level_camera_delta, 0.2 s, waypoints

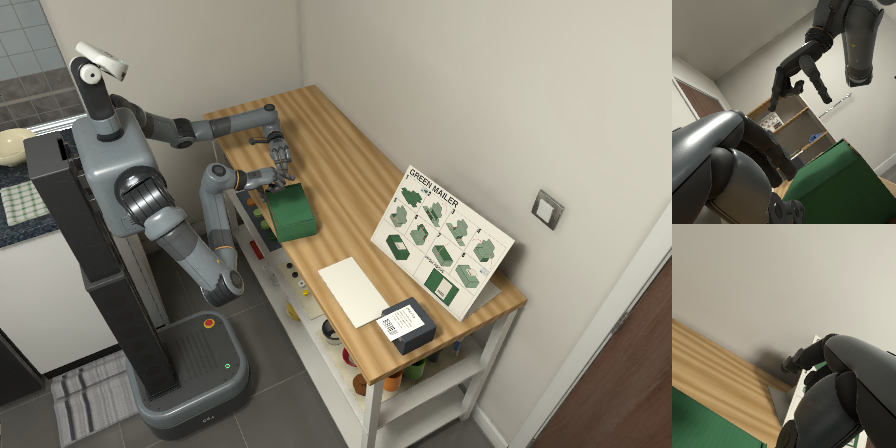R -188 1059 1210, 47 86 19, 83 -50 24, 70, tips 17 -13 122, 29 104 124, 6 44 75, -13 40 67. L -202 1153 1418, 24 67 -70, -22 74 63, 23, tips 16 -27 123, 25 -67 125, 6 -66 124, -13 -41 67. Base. Camera 2113, 0 71 70, 100 0 0

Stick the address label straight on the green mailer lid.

R545499504507500495501t500501500i500501499m500500500r500500500 L500500500500500500500t499500500i500500500m500500500r500500500 B500500500
